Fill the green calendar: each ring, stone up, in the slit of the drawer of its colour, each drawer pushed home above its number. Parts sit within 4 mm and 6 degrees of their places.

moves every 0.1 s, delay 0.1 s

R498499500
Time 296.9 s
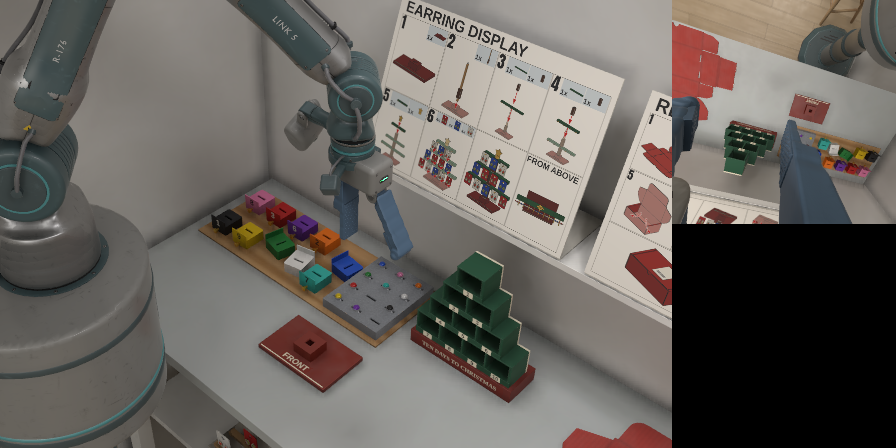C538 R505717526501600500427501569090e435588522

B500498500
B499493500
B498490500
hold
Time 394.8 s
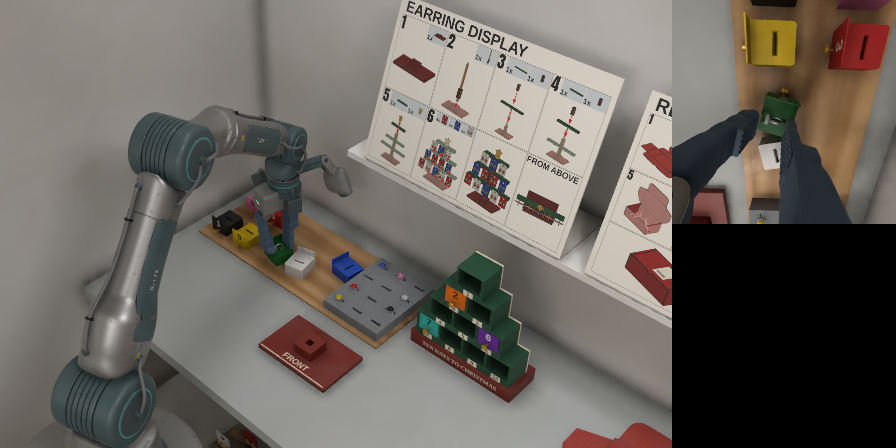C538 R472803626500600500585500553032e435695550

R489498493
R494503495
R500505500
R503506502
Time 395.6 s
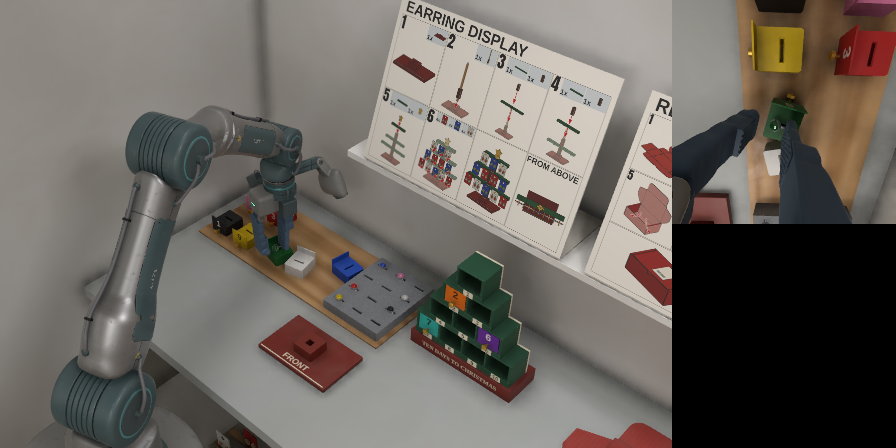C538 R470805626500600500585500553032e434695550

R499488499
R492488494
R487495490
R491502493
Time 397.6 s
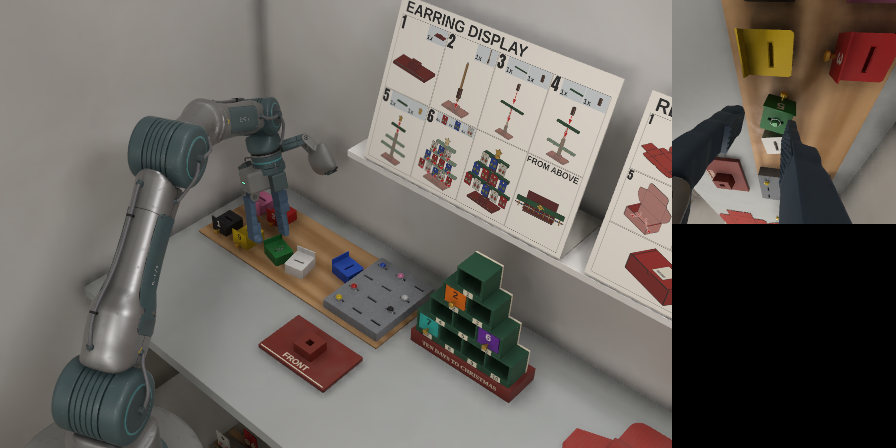C538 R470800630518594471584500554049e431704563

R502498508493500495500
R502498505495500497500
R500498502496500498500
R500498500
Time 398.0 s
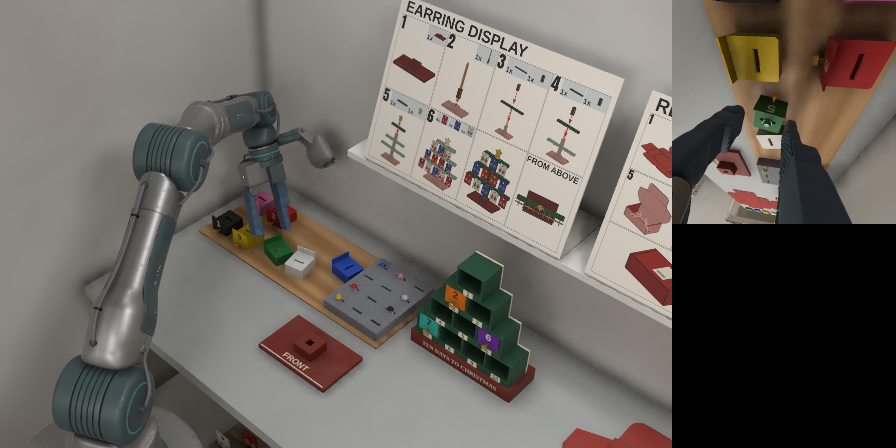C538 R471800634523590463585500553049e430712571

hold
R500499499
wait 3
R500504498
R500509498500500499500
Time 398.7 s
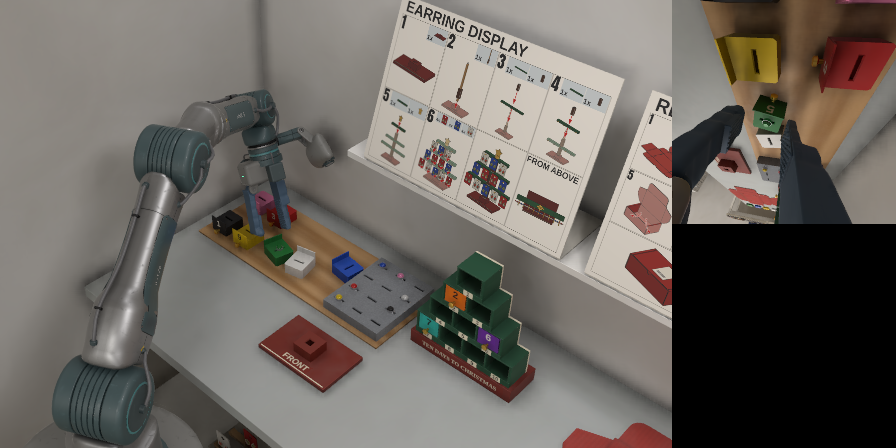C538 R471800634524589461585500553049e430714572

R500515498
R500516499
R500515498
R500513498
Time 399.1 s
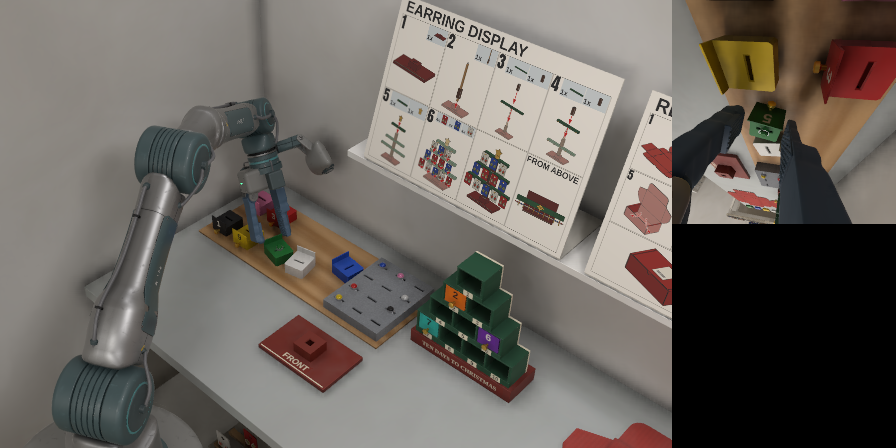C538 R471805634525589461585500553049e430715573

R499509498
R499505498
R499501499
hold
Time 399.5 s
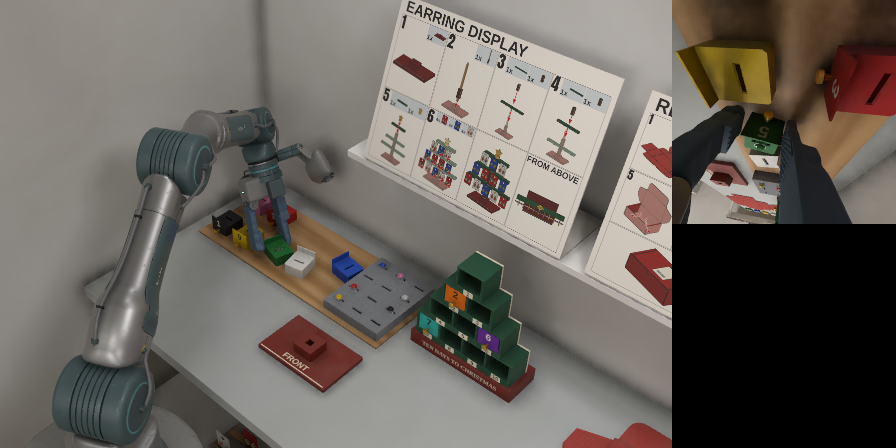C538 R471810634525589461584500553049e430717574

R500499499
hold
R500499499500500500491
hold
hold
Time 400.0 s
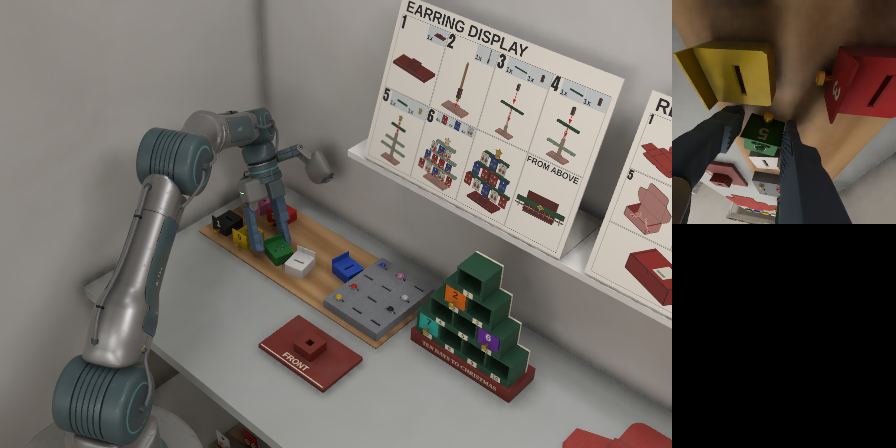C538 R471810634525589461584500553048e430717574

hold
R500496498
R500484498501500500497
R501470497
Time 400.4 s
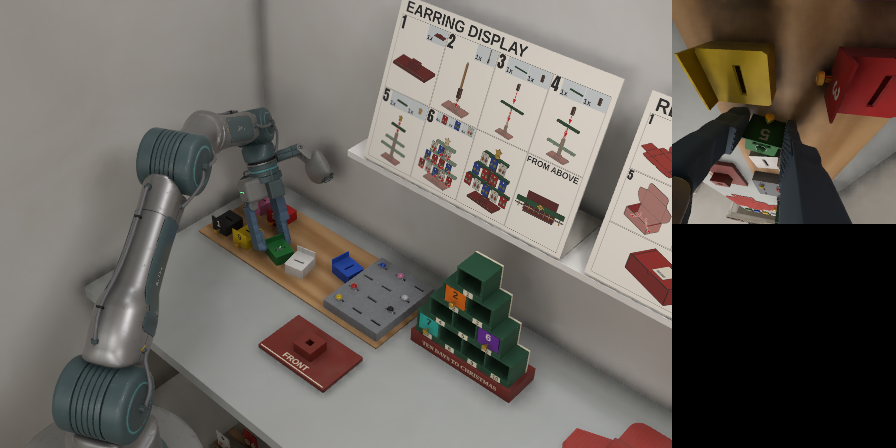C538 R471810634525589461584500554043e430717574

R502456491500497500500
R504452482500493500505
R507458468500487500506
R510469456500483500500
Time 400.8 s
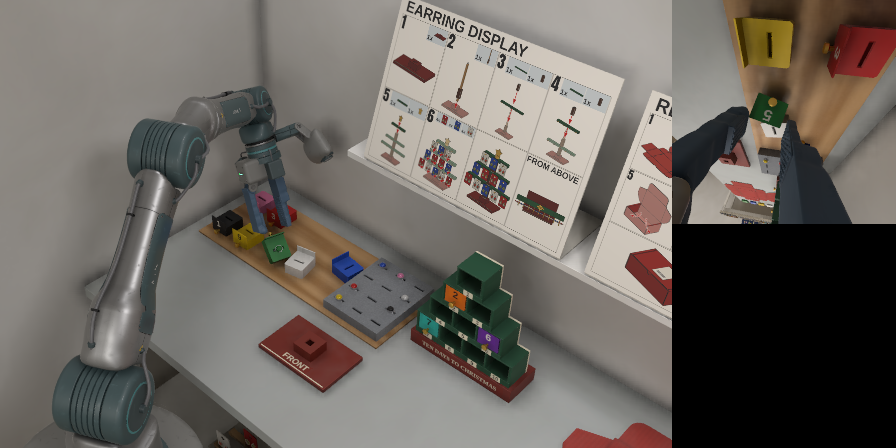C538 R472793629527589464581499559042e429708568

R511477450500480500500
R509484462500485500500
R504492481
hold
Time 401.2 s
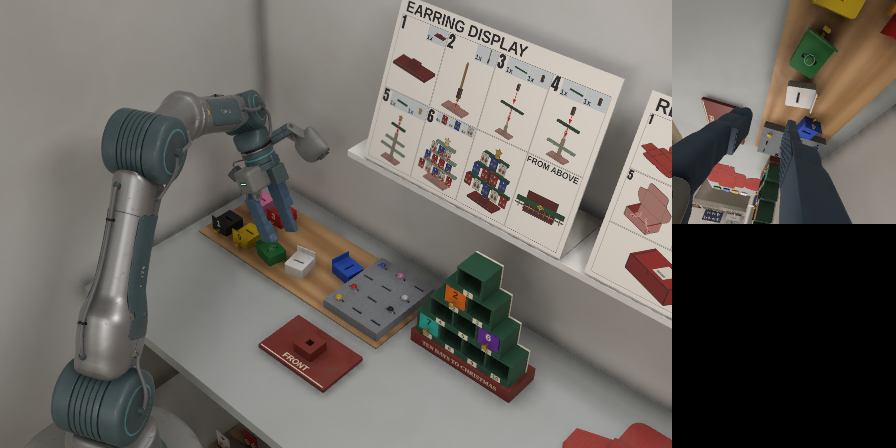C538 R476785613535589471565499576040e425691548

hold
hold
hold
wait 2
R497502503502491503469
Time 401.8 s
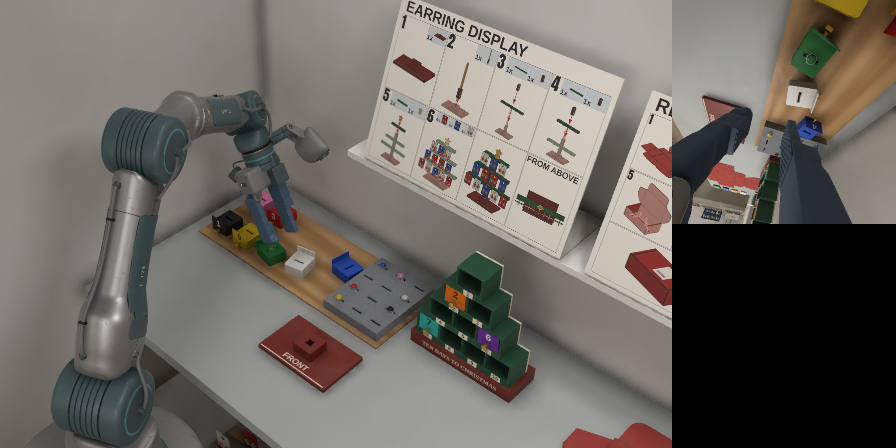C538 R476785613535589471565499576040e425692549

R494505509504482505500
R490507513506473508500
R487508517506468511500
R486509518505465513500
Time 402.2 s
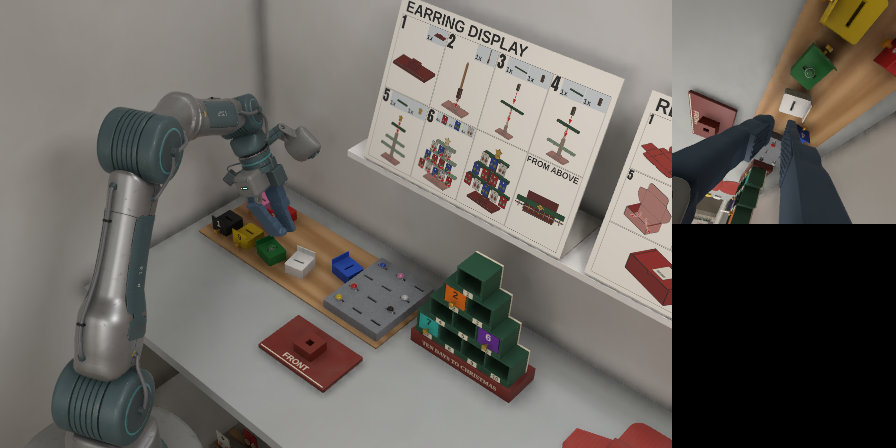C538 R473788617534593485542500591009e424689544

R486510519504464514500
R486510518502464514500
R485509517500464514500
R485509516499466513500
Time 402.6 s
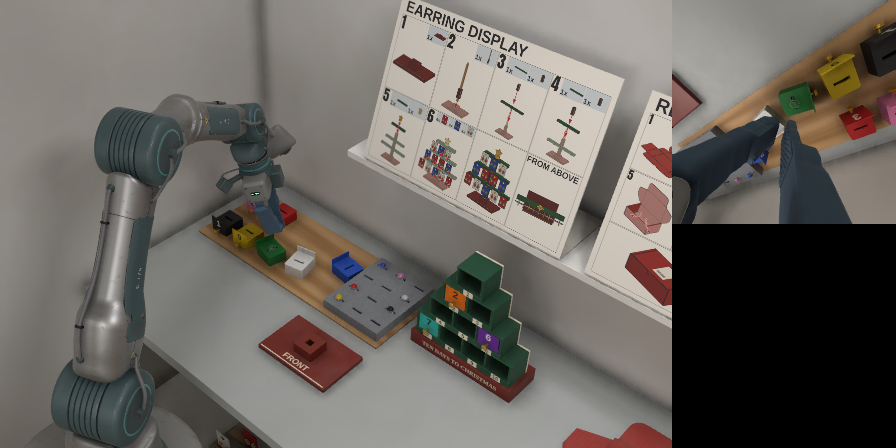C538 R468792624521598500498500600009e425688543

R487508514498469511500
R489507510498475509500
R491506508497480508500
R494505504498486506500
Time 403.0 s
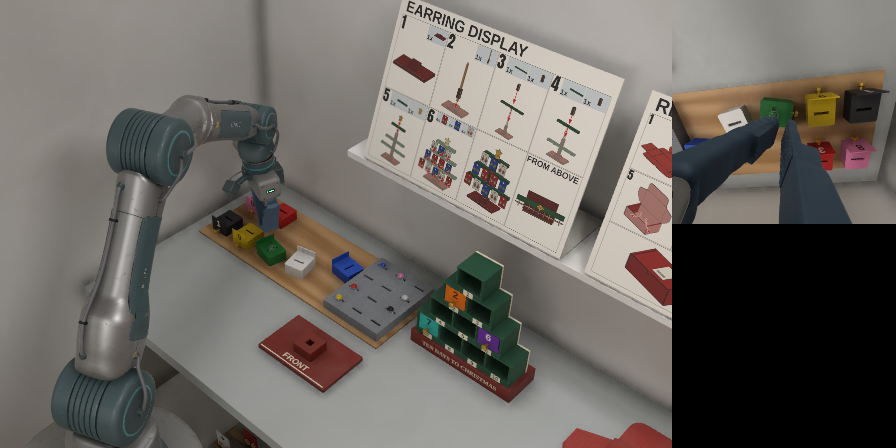C538 R462796630505600502456500590009e428692548

R497504503499491503500
R498502500500495501500
hold
R500499499
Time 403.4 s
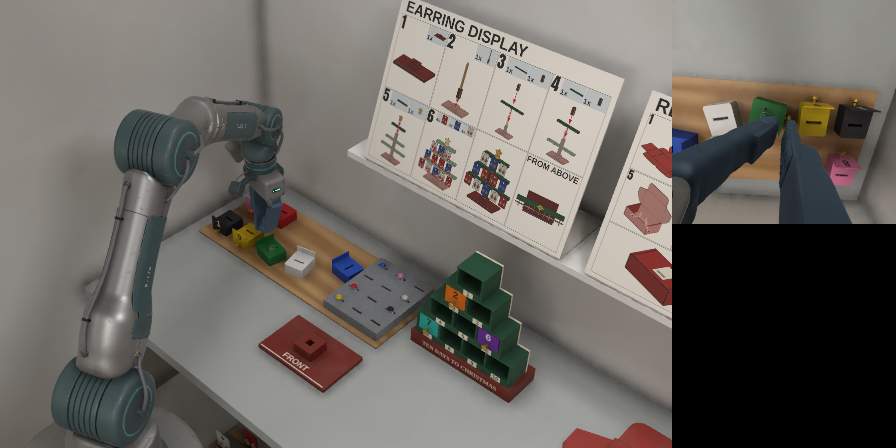C538 R461798632500600500443500582009e429694551

hold
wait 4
R500505499499501500500
R500511499
R500515499
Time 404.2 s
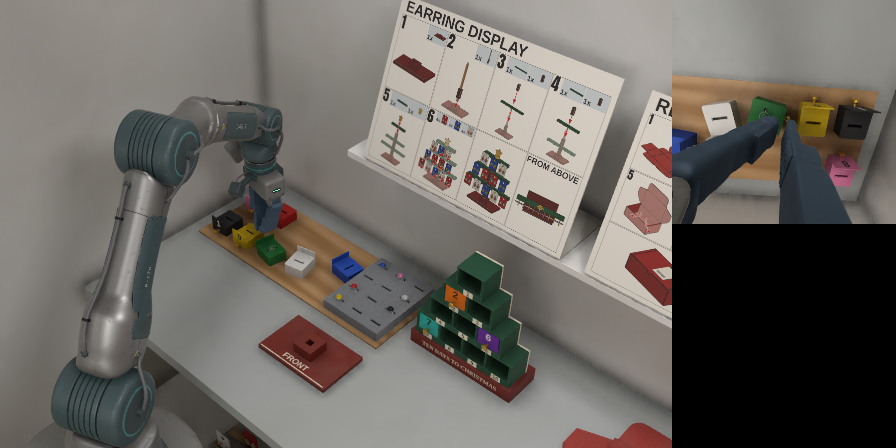C538 R461799632500600500443500582009e429695552

R500515498
R500513498
R501511498
R501508498
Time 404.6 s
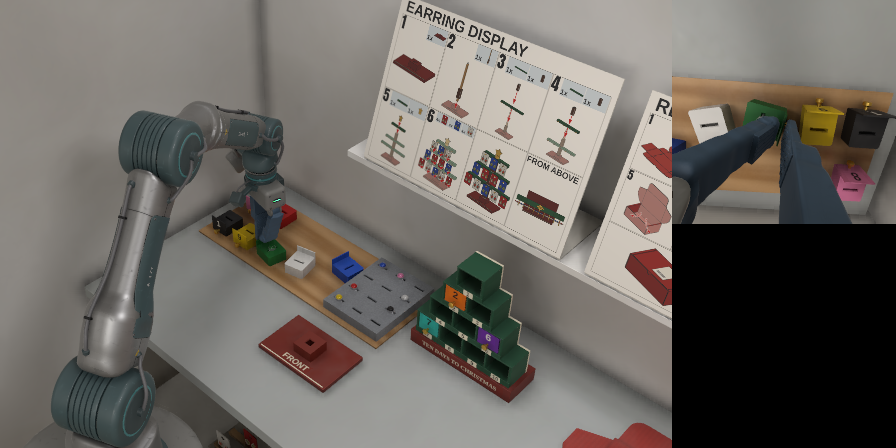C538 R461805632500600499443501582009e430697554

R501505498
R500502498
hold
hold
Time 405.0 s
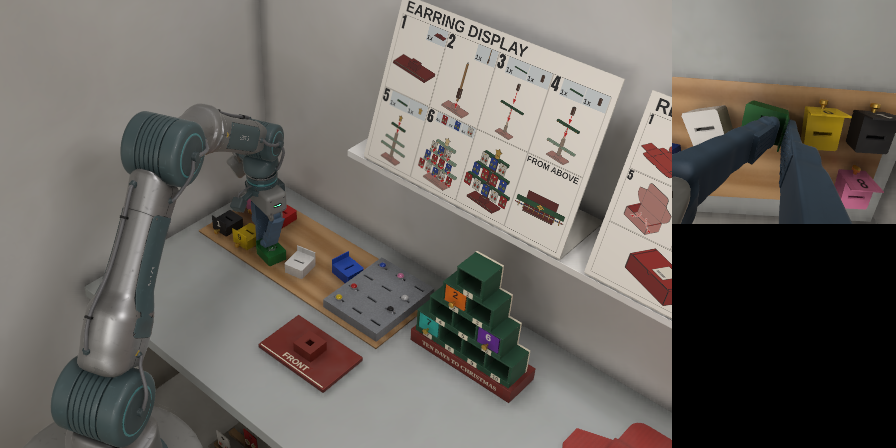C538 R461808632500600499443501582008e431697555

R500501499500500501492
hold
hold
R500500499501500500500
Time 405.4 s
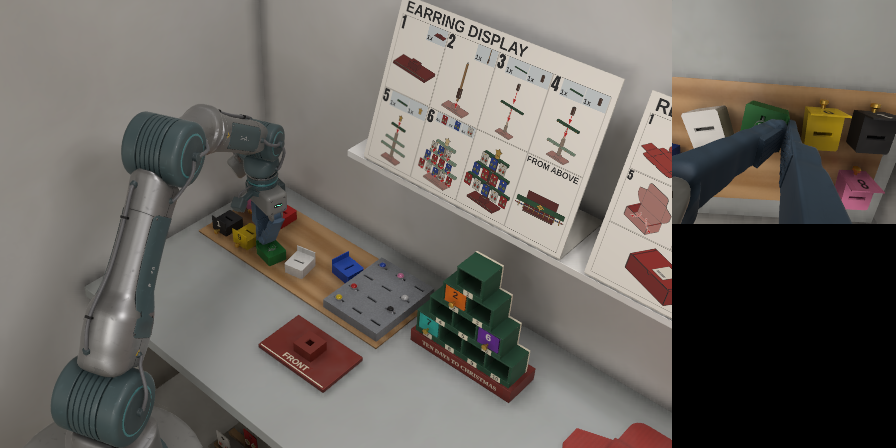C538 R461807632499600499443501582000e431697555

R500501498
hold
R500502495
R502502490
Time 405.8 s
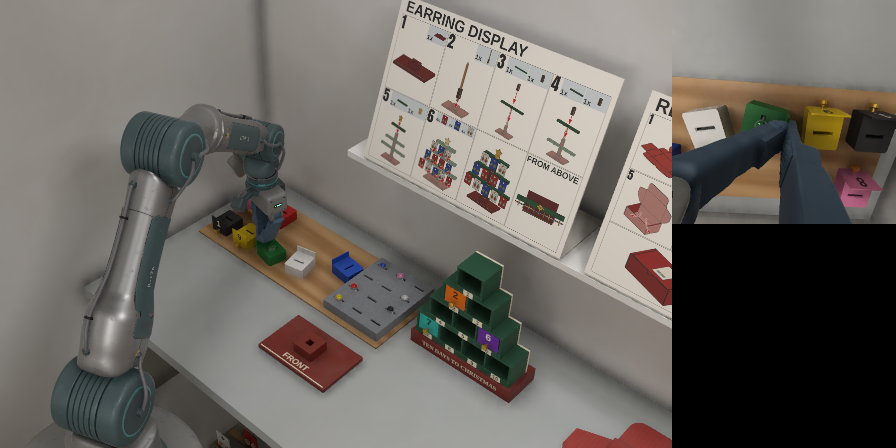C538 R461807632500600500443500582000e431697554

R503502485
R503502486
R502502489
hold
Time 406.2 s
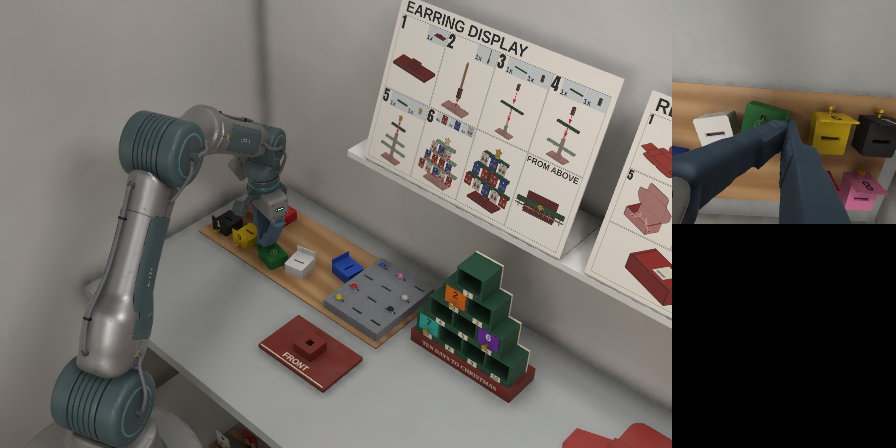C538 R462807628500600500443500582000e431695552

hold
hold
R500502497499500500510
R500502497500500500503
R500501498
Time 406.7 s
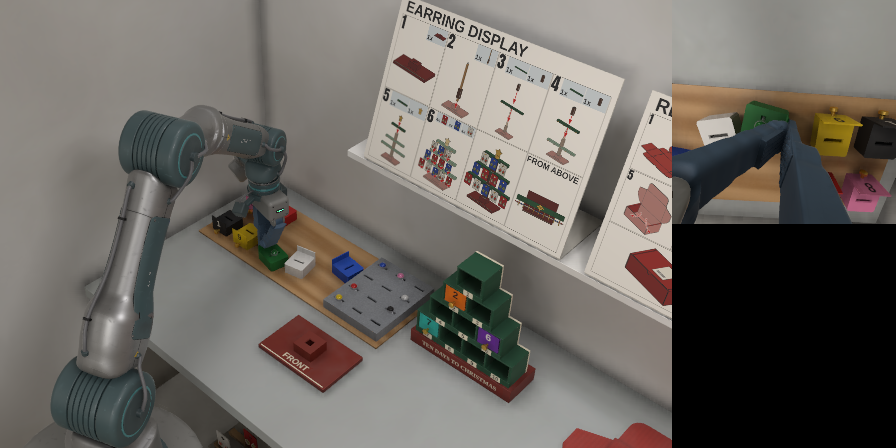C538 R462807628500600500443500582000e431695552

R500496498
R499487500
R499476500500500500500
R499472499
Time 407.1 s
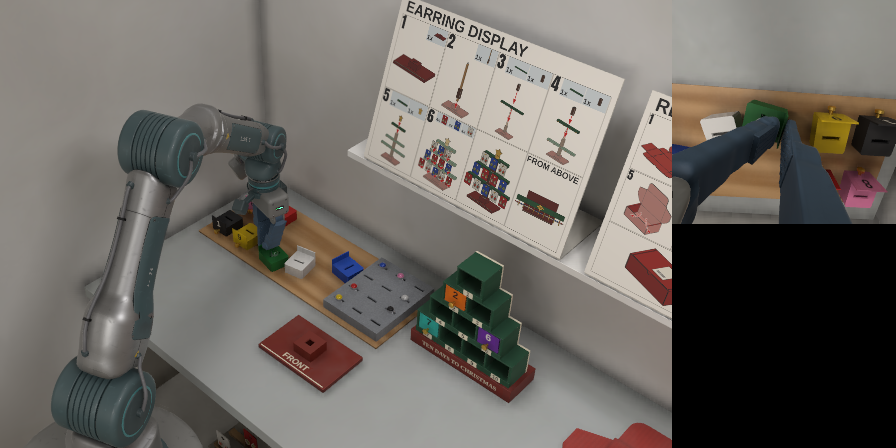C538 R462803628500600500443500582008e430694550

R500479499
hold
hold
hold
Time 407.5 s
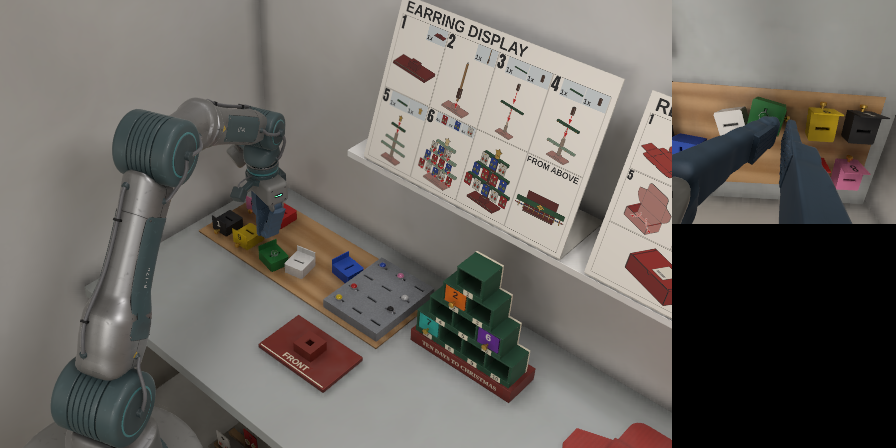C538 R462798628500600500443500582008e429693549

hold
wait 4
R502497499501508498540
R503497500502518495540
R505497501503527492540
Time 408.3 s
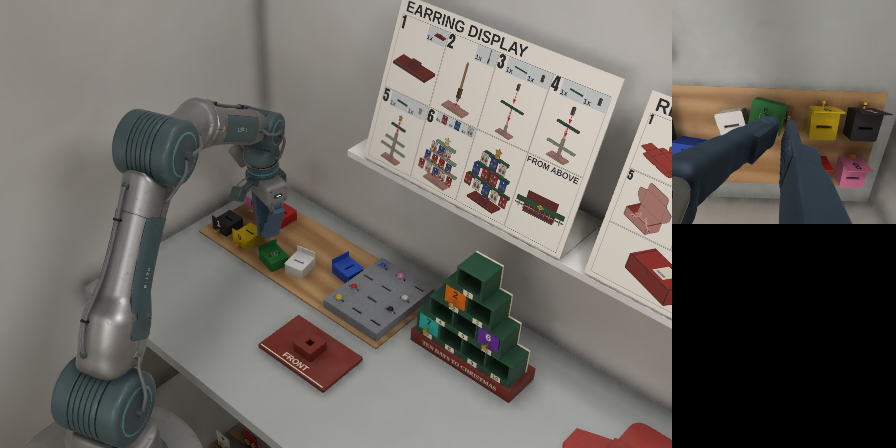C538 R463798628502600501453501588024e429692548

R506499502504532490525
R506500502503535489500
R506501501501536489500
R506501501499536488500
